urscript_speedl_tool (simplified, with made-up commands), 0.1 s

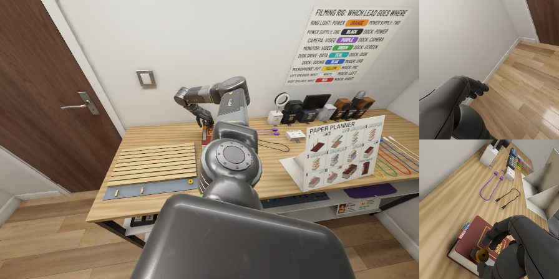R -25 523 665, 0 100 0, 100 0 3, 28, tips 15 25 124, 24 69 125, 6 68 125, -10 41 65, -22 40 59. L -346 106 -353, 0 100 0, 97 0 -22, 96, tips 15 12 123, 21 -106 124, 4 -106 125, -13 -107 122, -28 -104 102. Base. Head -77 44. Camera 622, 1 69 72, 100 -1 0

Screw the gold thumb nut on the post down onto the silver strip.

right: speedl(in_tool([0.000, 0.000, 0.000, -0.02, -0.01, -1.89]), a=5)
right: rq_move(177)
right: set_thumb([0.000, 0.000, 0.000])
right: set_index([0.000, 0.000, 0.000])
right: set_middle([0.000, 0.000, 0.000])
right: set_ring([0.000, -0.010, 0.001])
right: set_little([0.000, 0.000, 0.000])
left: speedl(in_tool([0.000, 0.000, 0.000, 0.00, 0.00, 0.00]), a=5)
left: rq_move(0)
left: set_thumb([0.000, 0.000, 0.000])
left: set_index([0.000, 0.000, 0.000])
left: set_middle([0.000, 0.000, 0.000])
left: set_ring([0.000, 0.000, 0.000])
left: set_little([0.000, 0.000, 0.000])
set_base([0.000, 0.000, 0.00])
set_head([0.00, 0.00])
